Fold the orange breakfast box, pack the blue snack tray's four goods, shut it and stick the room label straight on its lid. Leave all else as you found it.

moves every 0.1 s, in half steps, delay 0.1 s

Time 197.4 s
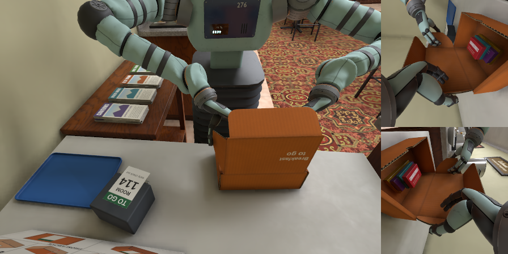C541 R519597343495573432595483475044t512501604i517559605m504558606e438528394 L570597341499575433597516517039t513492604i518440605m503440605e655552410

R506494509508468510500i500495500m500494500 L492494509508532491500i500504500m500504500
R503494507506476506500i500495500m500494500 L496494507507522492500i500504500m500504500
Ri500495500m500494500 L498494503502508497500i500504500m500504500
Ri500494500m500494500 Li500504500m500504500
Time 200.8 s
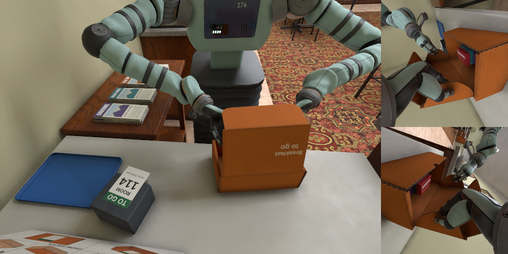C541 R521604351507542409599489502000t514523604i517532602m504533603e433549399 L566604350494544411599511498000t513476604i517467602m504465603e654575426

R500524516465500500500 L499526518464500502500t504470487i497515490
R500526516465500500500 L500528516465500500500
R501524514468500499500 L501528514468498499500
R501512510479500499500 L501520510479498499500
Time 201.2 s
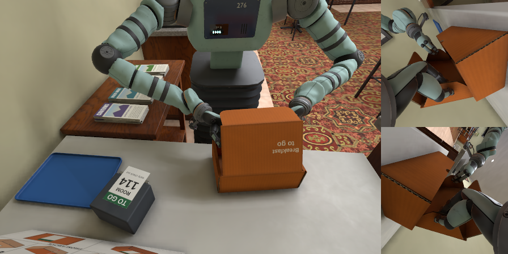C541 R521609353507518402599490505000t514523604i517532602m504533603e433563403 L566608353493521402599510495000t513476604i517466602m504465604e646592443

hold
L499502502497500501500
Lt505471487m501508494
hold
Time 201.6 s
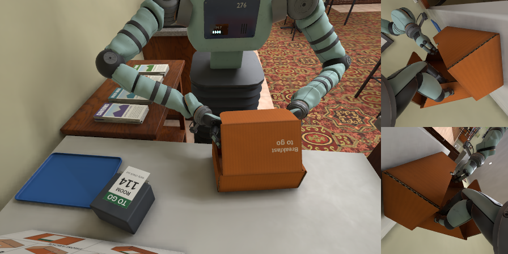C541 R521610354507515401599490505000t514523604i517532602m504533603e433564404 L567609353494517402599510495000t513475604i517466602m504465604e644594446

Rt501522493i498488492m501495496
R501498503t500507499i499496498m500498499
Rt500499500i500501500m500501500
Rm500502500
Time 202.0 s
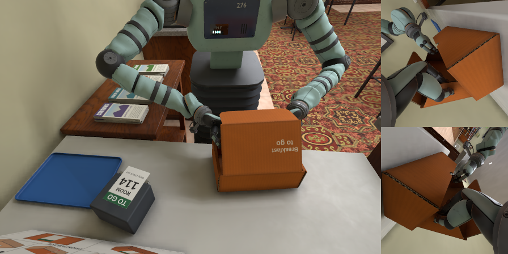C541 R521610354507515401599490505000t514521604i517533602m504533603e433564404 L566609353494517402599510495000t513475604i517466602m504465603e644595446

Rt500499499i500502501m499502500
Rt500500499i500503501m499503500
Rt499498499i501510502m499508501
Rt498493500i501520503m499518502
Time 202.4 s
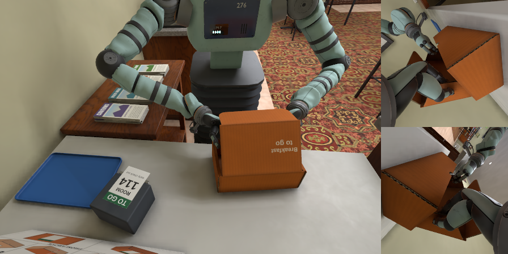C541 R521610354507515401599490505006t515517604i517535603m503537603e433564404 L566609353494517402599510495000t513475604i517466602m504465603e644595446

Rt498488500i501527503m499520502
Rt498482500i500526502m500526502
Rt499481499i500524501m501524501
Rt500482499i500521500m501518501
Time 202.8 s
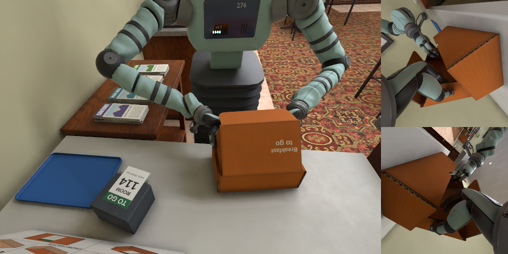C541 R521610354507515401599490505054t513499604i518565606m503566606e433564404 L566609353494517402599510495000t513475604i517466602m504465603e644595446

Rt500490499i500518499m501518499
Rt500497500i500511499
Rt500502501
Rt500503501m500503500
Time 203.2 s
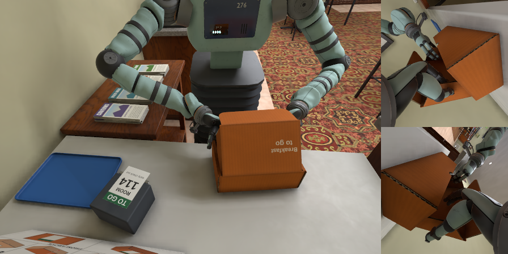C541 R521610354507515401599490505081t513490603i518583605m504583605e433564404 L566609353494517402599510495000t513475604i517466602m504465603e644595446

Rt500504501
R499496502t500504501
R498496511e499494497
R496490545e490500508
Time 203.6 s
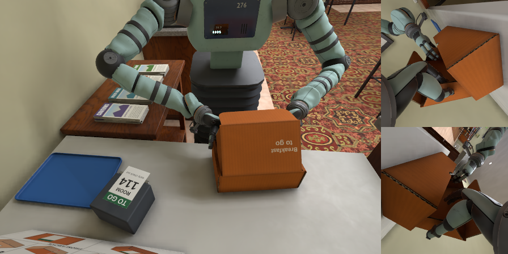C541 R521610355507515401599490505077t513494604i518583605m504584605e433564404 L566609353494517402599510495000t513475604i517466602m504465603e644595446

R491482581e477508523
R473478587504504498500e462506535
R452478571509508494500e451494543
R428476541515512490500e439472547
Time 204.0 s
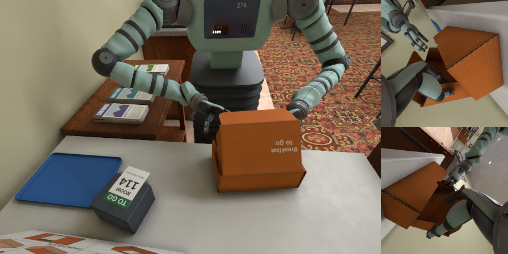C541 R515606371504519402599488502077t513495605i518583605m504584605e425564411 L566609353494517402599510495000t513475604i517466602m504465603e644594446

R417474513521514489500e439454547
R441474492523518486500e457458528
R472472481525520485500
R492472474525520485500
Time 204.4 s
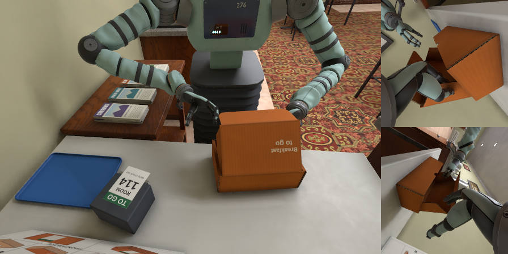C541 R502601371495536407597479487077t513495605i518583605m504584605e416555417 L566609353494517402599510495000t513475604i517466602m504465603e644595446

R502470473525520485500
R507468469525520485500
R508468467525518485500
R506466466527518486500
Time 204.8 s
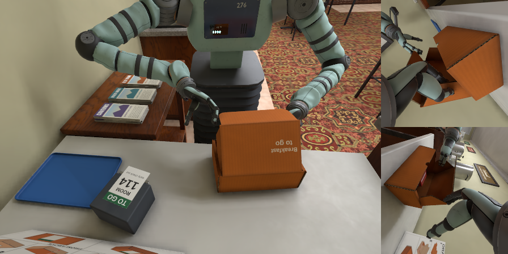C541 R503596364487555417591473468077t513495605i518583605m504584605e418552413 L566609353494517402599510495000t513476604i517466602m504465603e644595446

R506466466527520486500e518466471
R506466466525520485500
R507466465525518485500
R508470467527518486500
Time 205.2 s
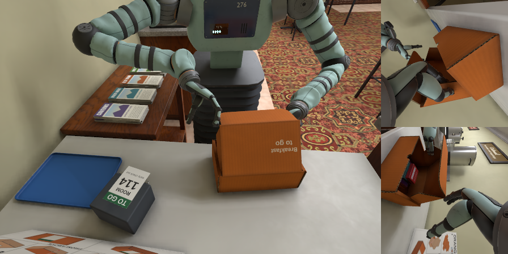C541 R504589357483572433582472449077t513495605i518583605m504584605e421544407 L566609353494517402599510495000t513475604i517466602m504465603e644594446

R509472473527520486500
R515474479525520485500
R523478486525520485500
R530484493527518486500
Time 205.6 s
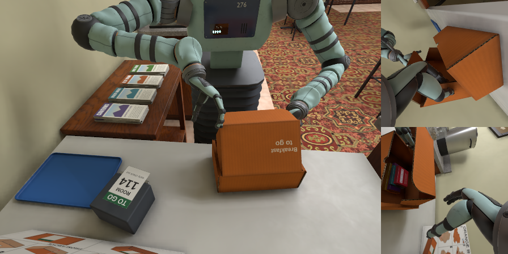C541 R508585352483586452569476432077t513495605i518583605m504584605e427539402 L566609353494517402599510495000t513475604i517466602m504465603e644594446

R535488500527518486500e538482469
R540492508525520485500e539488470 Lt505471488i497515490m501509494
R543494510525520485500e541492471
R543494510527518486500
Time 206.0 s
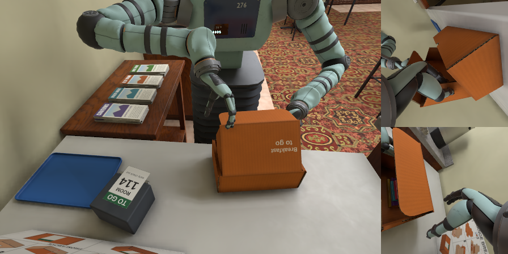C541 R517584353488595473556484419077t513495605i518583605m504584605e436536395 L566609354494517402599510495000t514475604i517466602m504465603e644595446

R540496511527518486500 Lm501510493
R540496511525520485500
R539498509525518485500
R533500508525518485500
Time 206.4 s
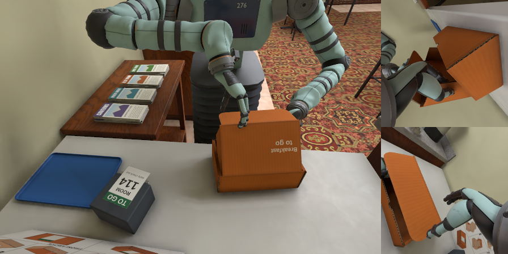C541 R526584356496600494543497410077t513495605i518583605m504584605e444535391 L567610354494517402599510495000t514475604i517466602m504465603e644595446

R529502506525520485500
R539520505524518487500
R547538503522516487500
R531536500514510492500
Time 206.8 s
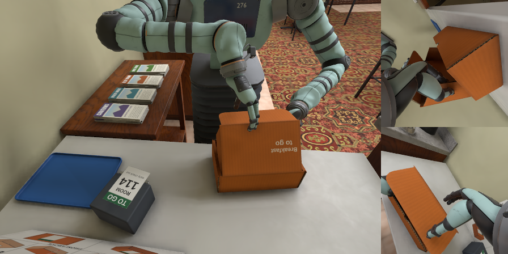C541 R535589357506599513530511405077t513495605i518583605m504584605e452538388 L566610354494517402599510495000t514475604i517466602m504465603e644595446

R508526498
R498522499497500498500
R497518498492500498500
R497510501t500501500
